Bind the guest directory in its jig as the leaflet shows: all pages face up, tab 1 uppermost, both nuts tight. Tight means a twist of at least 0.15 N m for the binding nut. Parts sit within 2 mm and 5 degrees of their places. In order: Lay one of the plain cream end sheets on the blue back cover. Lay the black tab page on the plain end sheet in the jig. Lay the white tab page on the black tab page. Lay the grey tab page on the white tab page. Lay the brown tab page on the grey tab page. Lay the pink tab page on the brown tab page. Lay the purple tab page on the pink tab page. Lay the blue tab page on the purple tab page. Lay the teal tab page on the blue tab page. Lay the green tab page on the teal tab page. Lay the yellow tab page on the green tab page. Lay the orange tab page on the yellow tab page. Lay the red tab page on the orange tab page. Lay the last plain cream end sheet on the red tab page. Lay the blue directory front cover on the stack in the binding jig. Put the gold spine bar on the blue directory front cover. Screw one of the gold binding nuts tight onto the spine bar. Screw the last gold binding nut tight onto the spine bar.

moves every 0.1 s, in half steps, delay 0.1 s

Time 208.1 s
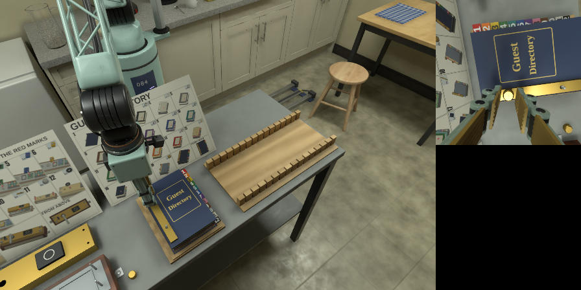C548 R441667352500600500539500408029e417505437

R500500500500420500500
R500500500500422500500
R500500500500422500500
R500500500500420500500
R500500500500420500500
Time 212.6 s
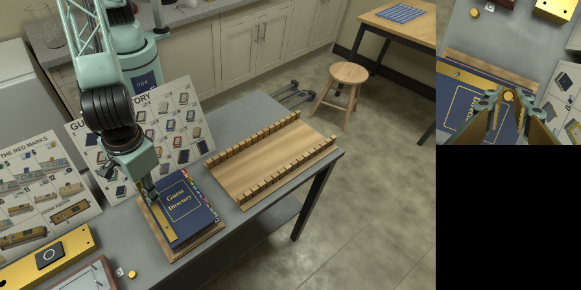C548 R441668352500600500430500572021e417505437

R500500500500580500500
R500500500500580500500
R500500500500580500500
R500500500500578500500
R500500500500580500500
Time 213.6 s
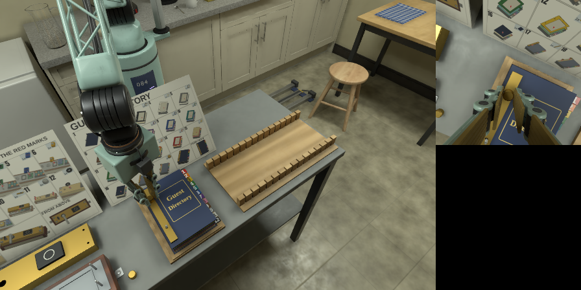C548 R441668352500600500568500573021e417506437

R500500500500562500500
R500498500500530500500
hold
hold
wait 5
R502496501500500500515
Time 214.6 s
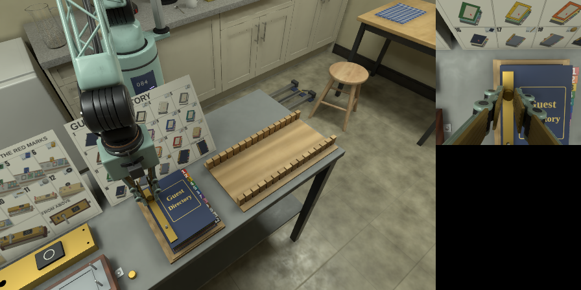C548 R441668352500600500590500544021e417506437

R502496501500500500508
hold
R500498500
hold
hold
R500500500500482500500
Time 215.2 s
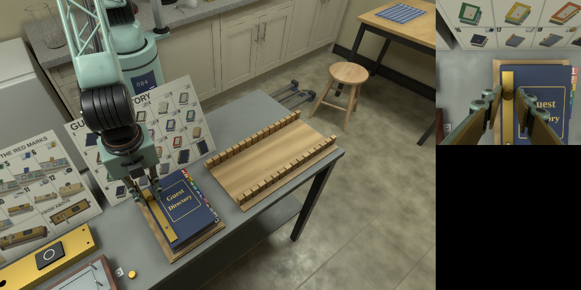C548 R441667352500600500590500544029e417505437

R500500500500450500500
R500500500500426500500
R500500500500420500500
R500500500500420500500
R500500500500420500500
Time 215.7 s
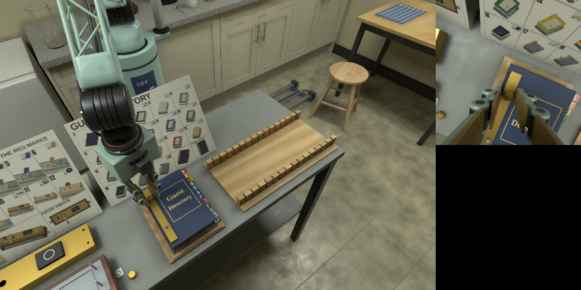C548 R441667352500600500559500581029e417505437

R500500500500420500500
R500500500500420500500
R500500500500420500500
R500498500500420500500
R500500500501420498500
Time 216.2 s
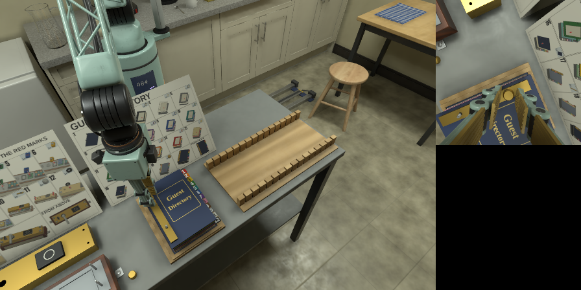C548 R441667352500600500487500599029e417505438

R500500500501420498500
R500500500500420500500
R500500500500422500500
R500500500500420500500
R500502500500420500500
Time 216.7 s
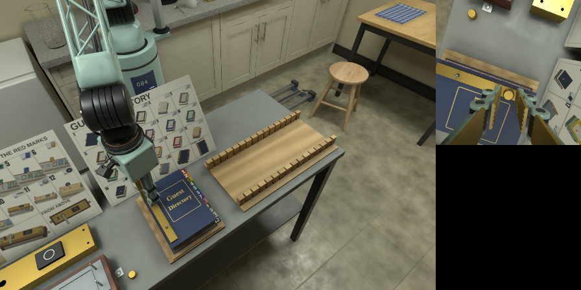C548 R442667352500600500423500563029e417505437

R500498500500422500500
R500500500500420500500
R500500500500420500500
R500500500500420500500
R500500500500422500500
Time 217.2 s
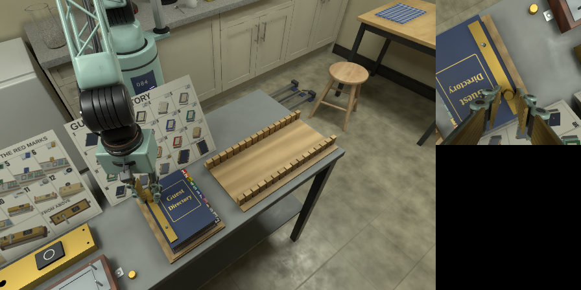C548 R441667352500600500400500492029e417505437

R500500500500422500500
R500500500500420500500
R500500500500420500500
R500500500500422500500
R500500500500422500500
